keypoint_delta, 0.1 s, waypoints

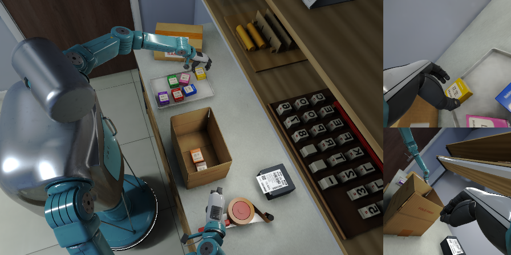R 118 929 252, 12 82 56, 18 -57 80, 0, tips 15 41 124, 21 51 126, 5 49 125. L 94 1106 986, 1 100 7, -95 3 -32, 57, tips 15 -11 124, 21 -82 125, 4 -83 125. Base. Camera 1161, 4 87 49, 100 -4 0

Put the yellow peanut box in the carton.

R500499501500500499501501499t500502499i500498499m499499499 L496519500509500501500498498t500497500i500502500m500501500 B500500500
